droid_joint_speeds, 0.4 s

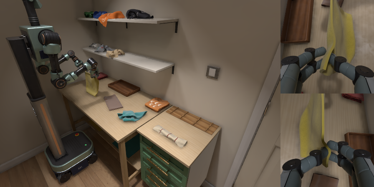R joints -11 -3 122 30 -91 -2, 417 -102 227, 29 54 -79, 94 1 35, 0, tips 0 -5 142, 12 8 145, -12 7 145. L joints -11 -1 122 32 -90 0, 415 110 227, 30 -53 -79, -94 0 -35, 0, tips 0 8 143, 12 -10 145, -12 -7 144. Torso joints 878. Base. Camera -255 -1495 816, 60 65 -48, 72 -69 -3

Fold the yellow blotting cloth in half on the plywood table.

[0.17, -0.01, -0.31, -0.05, 0.09, -0.04, 1.00, 0.000, 0.000, 0.000, 0.000, 0.000, 0.000, 0.000, 0.000, 0.000, 0.17, -0.03, -0.31, -0.06, 0.08, -0.05, 1.00, 0.000, 0.000, 0.000, 0.000, 0.000, 0.000, 0.000, 0.000, 0.000, 0.000, 0.000, 0.000, 0.000]
